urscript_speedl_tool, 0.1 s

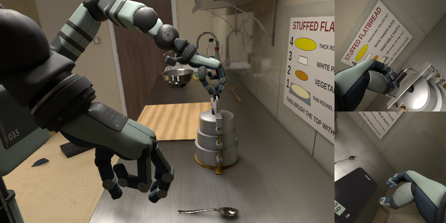R -55 185 238, 0 100 0, 100 0 -9, 34, tips 12 16 105, 20 62 105, 6 63 105, -8 34 55. L 123 191 669, 19 98 -1, -98 19 9, 8, tips 12 -27 105, 20 -50 105, 5 -45 98, -8 -34 54. Base. Camera 418, -3 35 94, 100 9 0

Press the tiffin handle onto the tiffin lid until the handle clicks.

speedl(in_tool([0.000, 0.000, 0.000, 0.00, 0.00, 0.00]), a=5) # right
rq_move(150) # right
set_thumb([0.000, 0.000, 0.000]) # right
set_index([0.000, 0.000, 0.000]) # right
set_middle([0.000, 0.000, 0.000]) # right
set_ring([0.000, 0.000, 0.000]) # right
speedl(in_tool([0.000, 0.000, 0.000, 0.00, 0.00, 0.00]), a=5) # left
rq_move(206) # left
set_thumb([0.000, 0.042, -0.008]) # left
set_index([-0.002, -0.045, 0.002]) # left
set_middle([0.000, -0.047, 0.005]) # left
set_ring([0.000, 0.000, 0.000]) # left
set_base([0.000, 0.000, 0.00])
